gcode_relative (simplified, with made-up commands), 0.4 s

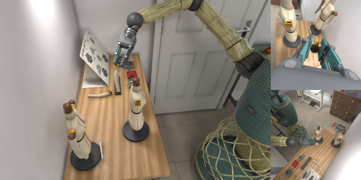R 829 -316 1125, 51 59 -63, 82 -55 16, 25. Base. Camera 953 426 1614, -20 -71 -67, -96 27 0

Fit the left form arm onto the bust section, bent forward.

G91 G1 X-24.9 Y34.1 Z16.1 A-10.2 B7.4 C9.9 S16.3
